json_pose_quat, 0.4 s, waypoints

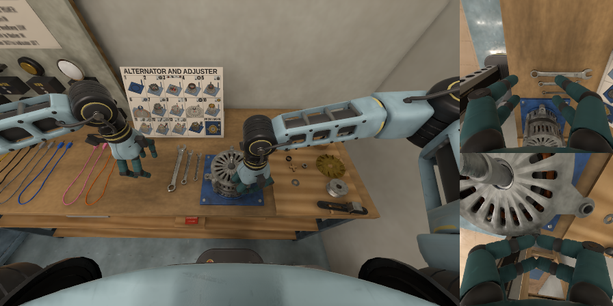R 328 -65 109, -8 -3 -100, 32 -95 0, 1, tips 19 -9 108, 19 8 108, -19 6 108, -19 -6 108. L 379 260 164, 0 0 -100, 100 0 0, 55, tips 19 35 132, 19 -36 131, -19 -35 131, -19 35 131. Base. Head 0 54. Camera 126 1 577, 58 0 -81, 0 -100 0
{"right": {"position": [0.328, -0.065, 0.109], "rotation": [0.007, 0.986, 0.160, -0.043], "gripper": 0.001, "thumb": [0.019, -0.009, 0.108], "index": [0.019, 0.008, 0.108], "middle": [-0.019, 0.006, 0.108], "ring": [-0.019, -0.006, 0.108]}, "left": {"position": [0.379, 0.260, 0.164], "rotation": [0.002, 0.708, 0.706, 0.001], "gripper": 0.055, "thumb": [0.019, 0.035, 0.132], "index": [0.019, -0.036, 0.131], "middle": [-0.019, -0.035, 0.131], "ring": [-0.019, 0.035, 0.131]}, "base": [0.000, 0.000, 0.000], "head": [0.001, 0.950]}

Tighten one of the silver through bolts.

{"right": {"position": [0.327, -0.063, 0.108], "rotation": [0.006, 0.991, 0.124, -0.044], "gripper": 0.000, "thumb": [0.019, -0.005, 0.106], "index": [0.019, 0.002, 0.104], "middle": [-0.019, 0.002, 0.105], "ring": [-0.019, -0.003, 0.105]}, "left": {"thumb": [0.019, 0.036, 0.131], "index": [0.019, -0.035, 0.131], "ring": [-0.019, 0.034, 0.131]}, "head": [0.000, 0.950]}
